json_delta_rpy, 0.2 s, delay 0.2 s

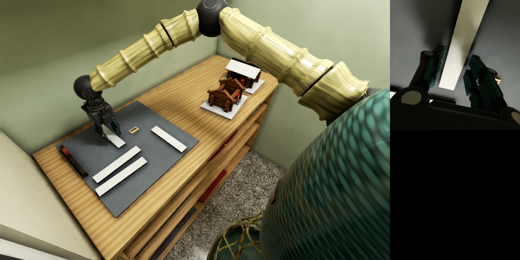R 859 -19 53, 0 0 -100, -17 -99 0, 46. Base. Camera 285 261 639, 33 -61 -73, -87 -50 3

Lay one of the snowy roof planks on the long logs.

{"arm": {"position": {"x": -0.2, "y": -1.3, "z": -8.9}}}
